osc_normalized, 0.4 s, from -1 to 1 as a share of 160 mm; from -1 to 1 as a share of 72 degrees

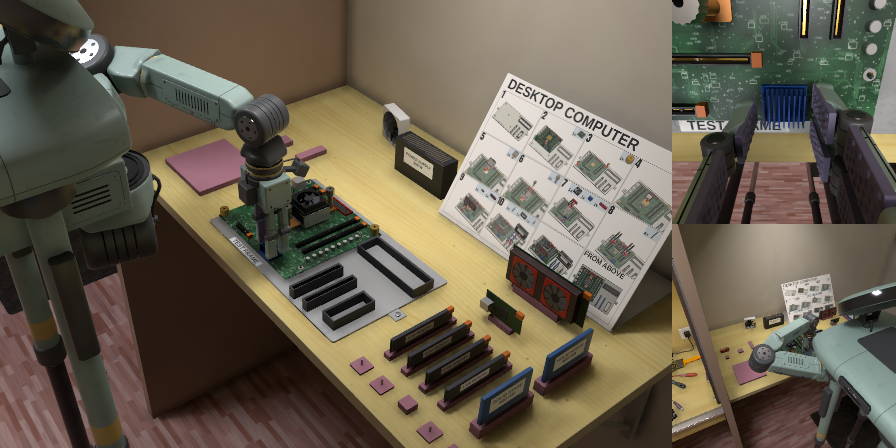R 494 -8 898, 0 0 -100, 0 -100 0, 39. Base. Camera -71 -976 1761, 48 65 -60, 80 -59 0

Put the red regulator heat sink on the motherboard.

[0.240, 0.351, 0.324, 0.000, 0.000, 0.000, -0.18, 0.000, 0.000, 0.000]
